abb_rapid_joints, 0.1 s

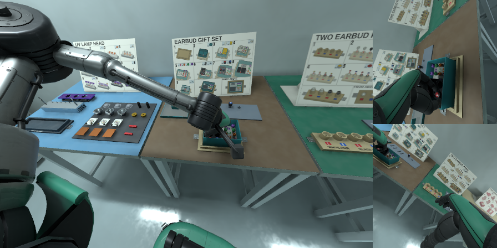R joints 92 135 -56 132 120 -68 -10, 302 -422 235, 0 0 -100, 98 21 0, 96, tips 15 -12 123, 21 106 124, 4 106 125, -13 107 122, -28 104 102. L joints 127 37 -120 129 54 -66 62, 468 79 60, 14 34 -93, -85 53 6, 11, tips 15 -28 125, 15 -64 125, 6 -44 69, -10 -40 61, -22 -40 56. Torso joints 178. Base. Camera 172 32 421, 62 30 -72, 36 -93 -8
T_ROB_R: MoveAbsJ [92.1,134.8,-56.4,132.3,119.9,-67.8,-10.2], vmax, fine, tool0;
T_ROB_R: g_MoveTo 96.0;
T_ROB_R: Set_thumb [15.1,-12.1,123.0];
T_ROB_R: Set_index [21.1,105.7,124.2];
T_ROB_R: Set_middle [4.0,106.4,125.3];
T_ROB_R: Set_ring [-12.5,106.8,121.6];
T_ROB_R: Set_little [-28.1,104.4,102.2];
T_ROB_L: MoveAbsJ [126.8,37.4,-120.3,128.5,54.5,-66.1,62.4], vmax, fine, tool0;
T_ROB_L: g_MoveTo 11.0;
T_ROB_L: Set_thumb [14.8,-27.9,124.7];
T_ROB_L: Set_index [15.3,-63.5,125.3];
T_ROB_L: Set_middle [6.4,-44.2,68.9];
T_ROB_L: Set_ring [-9.8,-40.4,61.4];
T_ROB_L: Set_little [-21.6,-40.1,55.8];
Set_torso [177.8];
Set_base [0.0,0.0,0.0];

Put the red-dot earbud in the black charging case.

T_ROB_R: MoveAbsJ [92.1,134.7,-56.3,132.2,119.9,-67.8,-10.2], vmax, fine, tool0;
T_ROB_R: Set_thumb [14.9,-12.0,123.1];
T_ROB_R: Set_index [21.1,105.6,124.3];
T_ROB_R: Set_middle [3.9,106.3,125.3];
T_ROB_R: Set_ring [-12.6,106.7,121.6];
T_ROB_R: Set_little [-28.2,104.3,102.2];
T_ROB_L: g_MoveTo 14.5;
T_ROB_L: Set_thumb [14.8,-27.1,124.8];
T_ROB_L: Set_index [15.1,-67.9,126.1];
T_ROB_L: Set_middle [6.3,-44.1,69.2];
T_ROB_L: Set_ring [-9.9,-40.5,61.3];
T_ROB_L: Set_little [-20.9,-39.7,56.2];
Set_base [-0.2,0.1,0.0];
